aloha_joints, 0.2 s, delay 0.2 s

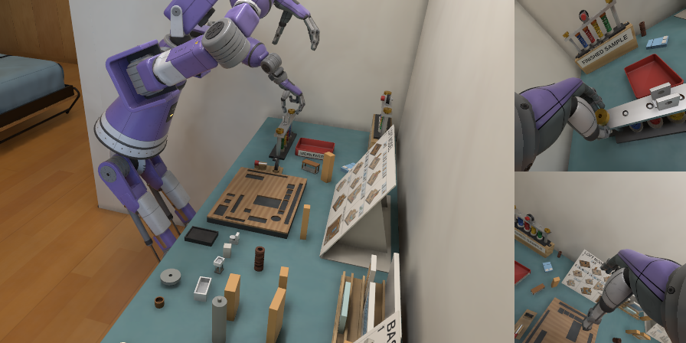R joints 140 20 -61 95 79 -115 69, 462 -26 1304, 0 0 -100, 100 0 0, 96, tips 15 -12 123, 21 106 124, 4 106 125, -13 107 122. L joints 108 103 -99 121 56 -46 47, 396 450 923, -1 -1 -100, -97 -25 1, 37, tips 15 -21 124, 23 -73 125, 7 -73 125, -10 -41 66. Torso joints 434. Base. Camera 676 -1297 1552, -20 86 -47, 96 26 6
[1.882, 1.796, -1.733, 2.114, 0.979, -0.807, 0.824, 0.39, 0.015, -0.021, 0.124, 0.023, -0.073, 0.125, 0.007, -0.073, 0.125, -0.010, -0.041, 0.066, 2.437, 0.355, -1.062, 1.664, 1.381, -2.009, 1.212, 1.00, 0.015, -0.012, 0.123, 0.021, 0.106, 0.124, 0.004, 0.106, 0.125, -0.013, 0.107, 0.122, 0.434, 0.000, 0.000, 0.000]

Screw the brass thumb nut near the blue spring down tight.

[1.881, 1.582, -1.713, 2.172, 0.768, -1.444, 1.786, 0.39, 0.015, -0.021, 0.124, 0.023, -0.073, 0.125, 0.007, -0.073, 0.125, -0.010, -0.041, 0.066, 2.438, 0.355, -1.061, 1.664, 1.381, -2.010, 1.212, 1.00, 0.015, -0.012, 0.123, 0.021, 0.106, 0.124, 0.004, 0.106, 0.125, -0.013, 0.107, 0.122, 0.434, 0.000, 0.000, 0.000]
